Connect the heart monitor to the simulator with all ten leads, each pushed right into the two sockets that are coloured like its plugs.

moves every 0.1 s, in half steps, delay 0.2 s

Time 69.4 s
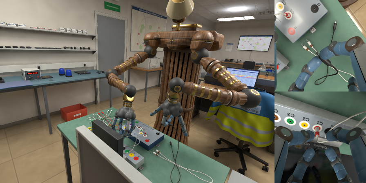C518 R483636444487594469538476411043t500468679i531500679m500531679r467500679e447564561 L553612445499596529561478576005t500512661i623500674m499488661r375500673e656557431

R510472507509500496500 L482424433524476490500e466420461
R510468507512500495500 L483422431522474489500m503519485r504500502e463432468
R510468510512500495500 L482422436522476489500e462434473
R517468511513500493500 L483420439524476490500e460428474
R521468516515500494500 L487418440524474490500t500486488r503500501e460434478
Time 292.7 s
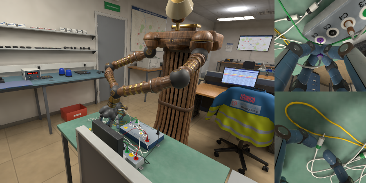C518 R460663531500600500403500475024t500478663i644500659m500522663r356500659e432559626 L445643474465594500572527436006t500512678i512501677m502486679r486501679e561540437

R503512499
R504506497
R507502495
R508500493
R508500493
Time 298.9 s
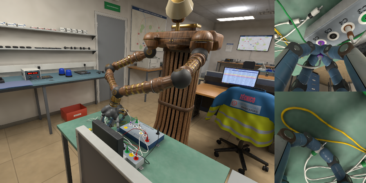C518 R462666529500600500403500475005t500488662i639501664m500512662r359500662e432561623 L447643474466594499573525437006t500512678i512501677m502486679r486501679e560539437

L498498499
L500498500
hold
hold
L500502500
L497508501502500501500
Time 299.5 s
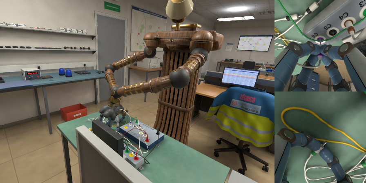C518 R462666529500600500403500475005t500488662i639501664m500512662r359500662e432561623 L445643474466594498573525437006t500512678i512501677m502486679r486501679e560540437

L497508501
L503504499
L515498501e505494496
L527498505
L529498505
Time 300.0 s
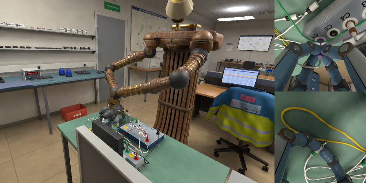C518 R462666529500600500403500475005t500488662i639501664m499512662r359500662e432561623 L445645474466594499573526437006t500512678i512501677m502486679r486501679e560540437

L532500504
L530498503
L529498505
L529498505
L528500504
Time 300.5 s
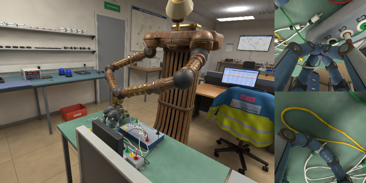C518 R462666529500600500403500475005t500488662i639501664m500512662r359500662e432561623 L453645475466594499573526437006t500512678i512501677m502486679r486501679e565540434

L520500502
hold
hold
L497498501
L485492499
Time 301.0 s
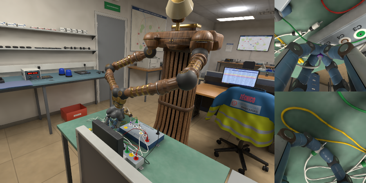C518 R462666529500600500403500475005t500488662i639501664m500512662r359500662e432561623 L457645475466594499573526437006t500512678i512501677m502486679r486501679e568540433

L468486496e473488513
L458488493
L458494493
L471498495
L483498498
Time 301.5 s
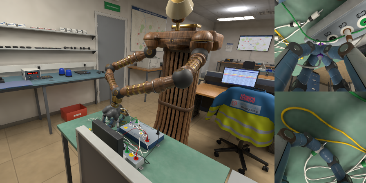C518 R462666529500600500403500475005t500488662i639501664m500512662r359500662e432561623 L448643474466594499573526437006t500512678i512501677m502486679r486501679e561539436

Lt500483489i477499485m498527482r527499482
L500498500
hold
hold
L503502499
L503506499502502501500
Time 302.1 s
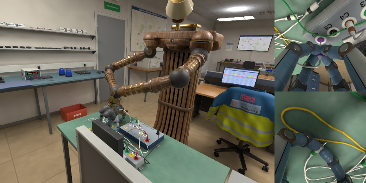C518 R462666529500600500403500475005t500488662i639501664m500512662r359500662e432561623 L445643474466594499573526437006t500512678i512501677m502486679r486501679e560539437

L503508499
L503508499500500500500
L504508500
L504508502
L502510501
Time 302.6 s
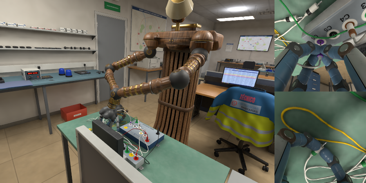C518 R462666529500600500403500475005t500488662i639501664m500512662r359500662e432561623 L445646474466594500573526437006t500512678i512501677m502486679r486501679e560541438

L503512499
L503516499t500481487i474499482m498530479r530499479
L502518501t500478485i471499479m498533476r533499476
L502520501i470499477m498535474r535500474
L503522499t500478485i470499478e493508508
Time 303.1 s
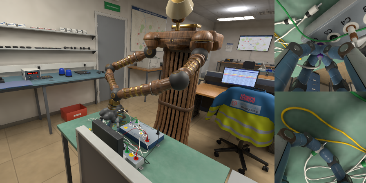C518 R462666529500600500403500475005t500488662i639501664m500512662r359500662e432561623 L445648474466594500573527437005t500512678i512501676m502486679r486500678e560543438

L502518501
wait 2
L502512501t500481487i474499481m498531478r531500478
L502510501t500492494i488499492m498516489r516500489
L502508501t500506500i505499500m498498498r498500498
Lt500511501i511499502m498491500r491500500
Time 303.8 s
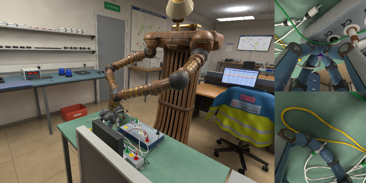C518 R462666529500600500403500475005t500488662i639501664m500512662r359500662e433561623 L445649474465594500573527437006t500512677i512501676m502486678r486500678e559543439

L503504499t500512502i512499503m498490501r490499501
L504498500t500509502i511499504m498490502r490499502
L504496500t500509503i504500502m499496501r496500501
Lt500507503i502500501m500500501r500500501
Lt500504502i500501500m500501500r501500500
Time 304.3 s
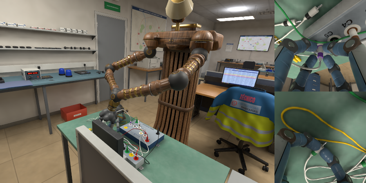C518 R462666529500600500403500475005t500488662i639501664m500512662r359500662e432561623 L445650474466594500573526436026t500522677i523500679m500476679r475500679e559543439

Lt500498499i495500497m500506497r506500497
Lt500494498i489500495m500510495r510500495
L503498499i489500495m500510495r510500495
L502492501t500495498i492500496m500507496r507500496
L507480504t500505503i508500504m500493504r493500504
L512464507t500509503i513500505m500488504r488500504
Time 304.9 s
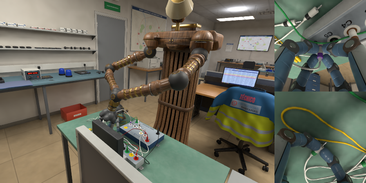C518 R462666529500600500403500475005t500488662i639501664m500512662r359500662e432561623 L445650474466594500573526437013t500517676i514500675m500484675r484500675e559543439

L515444510501500498500t500514503i519500505m500481505r481500504
R503498499 L517430514501500494500t500511501i513500502m500488502r488500502e497454489
R503482499 L522418519500500484500i507500500m500494500r494500500e478440499
R502460501 L525412525501500473500e465436510
R498434499499502497500m500494496 L535418537501500469500e458442518
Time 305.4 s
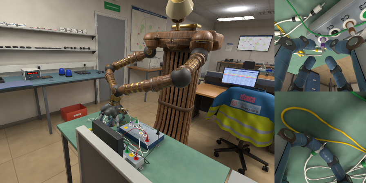C518 R462666529500600501403500475005t500488662i639501664m500513662r359500662e432560623 L449636476469595500574524437043t500530679i531500679m500468680r467500680e560532435

R491418495500506491500 L548428546499500468500e462450520
R484408491501510485500t500505497i499500500m500492495r501500501 L557442554500500470500e470462518
R476402489502514480500 L560452553502502476500t500497500i497500500m500503500r503500500e480468512
R470402484503516479500t500506496i498500502m501491494r502500502 L560468532502508496500t500497498i496500498m500505498r504500498
R465402481503516477500i494500505m501490492e489468503 L555480507501512519500t500491496i487500495m500513495r513500495
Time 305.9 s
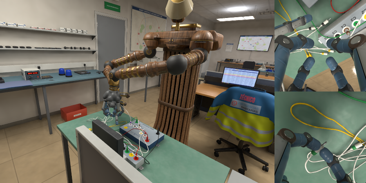C518 R459646528507600500402507481005t500488663i639500663m499512663r359500662e429551627 L461618488494600500577505437044t500532679i532500679m500468679r468500679e553519438

R461404479502516476500t500507495i493500505m501489492r502500502e490466497 L556486494502514530500t500498499i498500499m500502499r502500499
R460406478502516476500i497500502e490470493 L555486496502514533500t500494498i492500497m500508497r508500497
R454410480503518477500t500508494i499500500m501488491r502500501e491474488 L554488502502514535500t500503503i505500503m500495503r495500503
R452412479503518479500i497500502m501487490r502500501e491476484 L552492505502514535500t500500501i499500500m500502500r502500500
R451412478501516478500t500509493i495500503m501486489e491476479 L540504515502514533500t500504502i506500503m500494503r495500503
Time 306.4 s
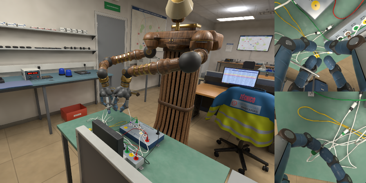C518 R449620523528596499404528496005t500488663i634500667m499512663r363500665e426542627 L474612489473596502567520429028t500525676i523500676m500477676r476500676e575517425

R452410476502516476500i494500504m501485489r498500498e491476475 L526516523502514533500
R452410476502518476500e490472472 L506522526503512531500
R454410480502518476500t500510492i497500502m501484488r496500497 L493522521503510529500
R459408483503518477500t500511492i497500501m501483487 L495514513502506517500
R463406484503518479500 L500504504501502507500
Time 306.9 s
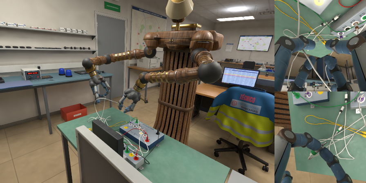C518 R436596517548588494413548511004t500488663i628500671m499512663r370500670e424535623 L479615495446584508548539422037t500528679i528500679m500471679r472500679e593532421

R466404486501518478500t500512490i497500501m501482485r497500498e494474474
R471402491502518476500e493468476
R476400494502516476500t500513489i497500502m501480483e494466478
R481400494502518476500
R485398499502518476500i497500502m501479482r501500500
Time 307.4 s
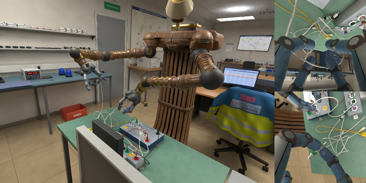C518 R427569513564576487428565526004t500488663i624500672m499512663r368500669e422527618 L478616496442581510545542421037t500529679i529500679m500471679r472500679e595535421

R489400503502518476500t500514488i497500502m501478481
R494398503502518476500e498476495
R495398504503518474500t500515487i497500502m501477480r498500499e499474497
R497398505501518473500e498476499
R498400508500518475500i497500501m501476479r496500498e497480501
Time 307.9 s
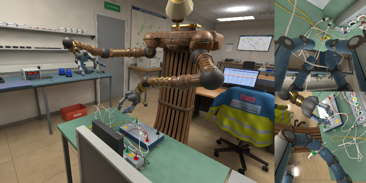C518 R423542512576561476449578537004t500489663i620500675m499512663r374500673e421519619 L478616496442581510545542421037t500529679i529500679m500471679r472500679e595534421

R498398508502518476500e500480504
R499398506503518474500e499478502
R500398504501518473500i499500500r501500500e499478506
R502398505500518475500r503500501e501482507
R501398507500518475500r504500502e499504502
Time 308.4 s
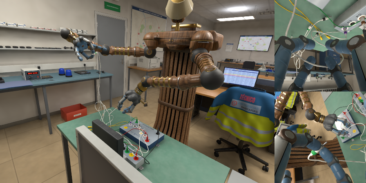C518 R422514513582543463475586545004t500489663i617500677m499512663r371500671e421513623 L478616496442581510545542421037t500529679i529500679m500471679r472500679e595535421

R502400508501518473500r506500503e499524493
R503400506500518475500r507500504e497518489
R503406506500514479500
R505418503500508487500
R504436500
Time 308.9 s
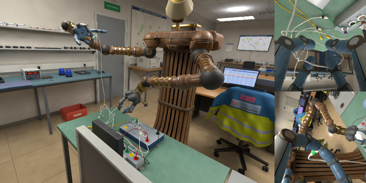C518 R421486515583525450502588548004t500489663i616499677m499512663r379500675e422513625 L478616496442581510545542421037t500529679i529500679m500471679r472500679e595535421

R505464498
R504488500
hold
hold
hold
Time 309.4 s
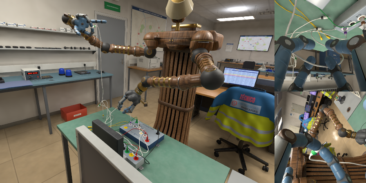C518 R422475515582522448507587548004t500489663i616500677m499512663r381500676e422509623 L478616495442581510545542421037t500529679i529500679m500471679r472500679e595535421

hold
R508496498
hold
hold
hold
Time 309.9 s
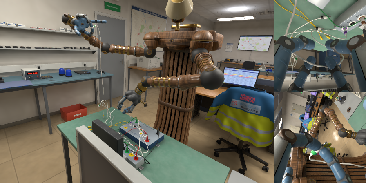C518 R422475515583522448507587548004t500489663i616500677m499512663r381500676e422509623 L478616496442581510545542421037t500529679i529500679m500471679r472500679e595535421

hold
hold
hold
hold
hold
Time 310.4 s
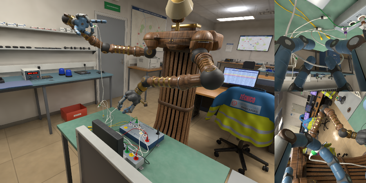C518 R422475515583522448507587548004t500489663i616500677m499512663r381500676e422509623 L478616496442581510545542421037t500529679i529500679m500471679r472500679e595535421

hold
hold
R506476501 L503490504t500502500i502500500m500498500r497500500
R506452501 L502478505t500508500i508500500m500492500r491500500
R507432499 L502468505t500509500i509500500m500491500r491500500
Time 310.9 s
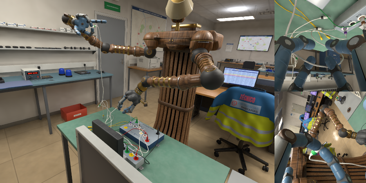C518 R422474515583522448507587548004t500489663i616500677m499512663r381500676e422508623 L478616496442581510545542421038t500529679i529500679m500471679r472500679e595534421

R505426498e500464459 L503462506
R505422498e502464458 L502458508
R504442500 L501458507
R504540500 L500462509
R504648502e494610531 L501466507e493486501
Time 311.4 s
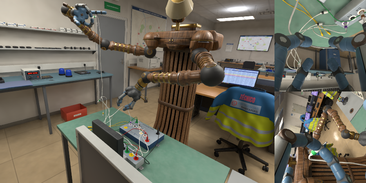C518 R422456515582522448507587548004t500489663i616499677m499512663r381500676e422498616 L478607497442581510545542421055t500538679i538500679m500462679r463500679e593528420

R499668502e499622536 L498470508e491476500
R501596503 L499472506e490476501
R506496501 L503476504
R510388499 L506486501
R513318498e502370446
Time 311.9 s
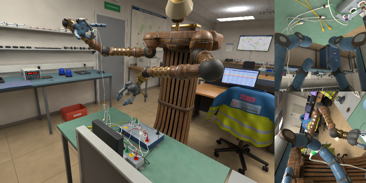C518 R421482515583521448508588548004t500489663i616500677m499512663r381500676e421516622 L477598499442581509545542421056t500538679i538500679m500462679r463500679e591523420

R511346497e509386455 L507498499
R507428499
R499540502
R495640504e493604535
R495686504e496634541 Le500502500
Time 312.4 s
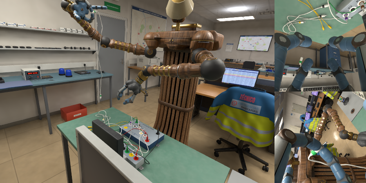C518 R423452514582523448506587548004t500489663i616499677m499512663r381500676e422498616 L478597499441580510545542421056t500538679i538500679m500462679r463500679e591523420

R501630503e501592523
R506540501e502532501 L504498500
R512426499e497448476 Le500498500
R510340499e500386454
R510324499e505372444
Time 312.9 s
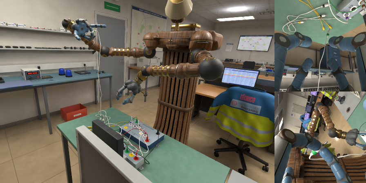C518 R421480515583521448508588548004t500489663i616500677m500512663r381500676e421513622 L477597499442581510545542421056t500538679i538500679m500462679r463500679e592522420

R507394499e506420460
R502474501
R496532503
R499562502
R502576501
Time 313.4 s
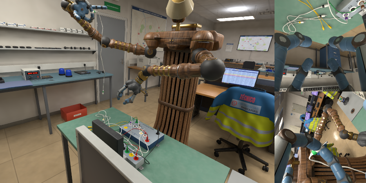C518 R423453515582523448506587548004t500489663i616499677m500512663r381500676e422498616 L478597499441581510545542421056t500538679i538500679m500462679r463500679e591523420

R504578500
R507566499e499544511
R507548499
R504524500
hold
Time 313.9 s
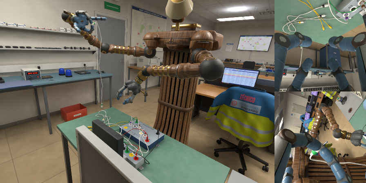C518 R422473515583522448507588548004t500489663i616500677m500512663r381500676e421512621 L478597499442581510545542421056t500538679i538500679m500462679r463500679e592523420

hold
hold
hold
hold
Rm499477479r501500500
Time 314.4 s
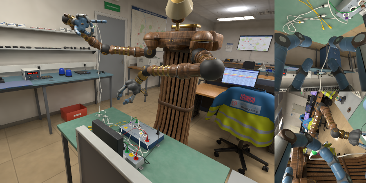C518 R422475515583522448507587548004t500489663i616499677m500512663r381500676e421512621 L478597499442581510545542421056t500538679i538500679m500462679r463500679e591523420

hold
hold
Rr502500501
hold
hold
